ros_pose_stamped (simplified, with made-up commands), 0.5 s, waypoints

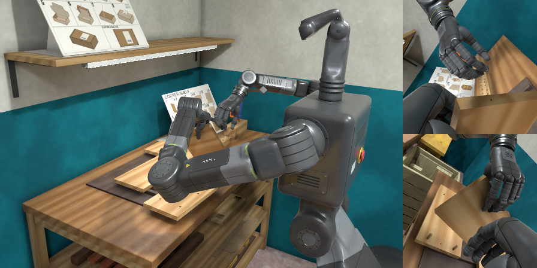R 443 -259 233, 2 12 -99, 21 97 12, 35, tips 16 21 125, 21 72 125, 4 71 125, -12 72 121, -28 75 109. L 479 -100 238, 30 -27 -91, -11 94 -32, 11, tips 16 -32 124, 21 -58 125, 4 -57 125, -12 -56 122, -28 -55 109. Base. Camera -202 961 689, 51 -79 -34, -84 -55 3
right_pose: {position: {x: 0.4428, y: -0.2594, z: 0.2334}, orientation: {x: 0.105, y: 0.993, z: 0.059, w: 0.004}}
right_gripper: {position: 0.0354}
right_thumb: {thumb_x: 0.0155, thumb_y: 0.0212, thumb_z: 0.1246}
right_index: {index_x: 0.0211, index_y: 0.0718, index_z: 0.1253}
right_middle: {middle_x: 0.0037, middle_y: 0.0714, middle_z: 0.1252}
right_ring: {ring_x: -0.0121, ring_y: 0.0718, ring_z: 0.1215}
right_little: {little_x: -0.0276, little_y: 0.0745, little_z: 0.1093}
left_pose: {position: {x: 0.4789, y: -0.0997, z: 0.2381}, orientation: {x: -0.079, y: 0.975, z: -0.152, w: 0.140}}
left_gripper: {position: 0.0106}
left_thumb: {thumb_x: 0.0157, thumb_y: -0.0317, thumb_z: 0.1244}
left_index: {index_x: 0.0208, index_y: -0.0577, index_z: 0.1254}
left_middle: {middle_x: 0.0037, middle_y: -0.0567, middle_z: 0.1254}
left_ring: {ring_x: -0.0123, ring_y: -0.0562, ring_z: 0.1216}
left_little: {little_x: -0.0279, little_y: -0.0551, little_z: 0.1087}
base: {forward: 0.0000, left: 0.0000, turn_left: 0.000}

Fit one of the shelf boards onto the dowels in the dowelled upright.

right_pose: {position: {x: 0.4416, y: -0.2610, z: 0.2323}, orientation: {x: 0.100, y: 0.994, z: 0.054, w: 0.005}}
right_gripper: {position: 0.0358}
right_thumb: {thumb_x: 0.0155, thumb_y: 0.0213, thumb_z: 0.1246}
right_index: {index_x: 0.0209, index_y: 0.0713, index_z: 0.1255}
right_middle: {middle_x: 0.0037, middle_y: 0.0716, middle_z: 0.1253}
right_ring: {ring_x: -0.0121, ring_y: 0.0719, ring_z: 0.1215}
right_little: {little_x: -0.0270, little_y: 0.0742, little_z: 0.1094}
left_pose: {position: {x: 0.4552, y: -0.1194, z: 0.2132}, orientation: {x: 0.001, y: 0.954, z: -0.026, w: 0.300}}
left_gripper: {position: 0.0000}
left_thumb: {thumb_x: 0.0166, thumb_y: -0.0523, thumb_z: 0.1174}
left_index: {index_x: 0.0202, index_y: -0.0466, index_z: 0.1212}
left_middle: {middle_x: 0.0042, middle_y: -0.0503, middle_z: 0.1225}
left_ring: {ring_x: -0.0126, ring_y: -0.0545, ring_z: 0.1207}
left_little: {little_x: -0.0278, little_y: -0.0552, little_z: 0.1087}
base: {forward: -0.0001, left: 0.0000, turn_left: 0.000}
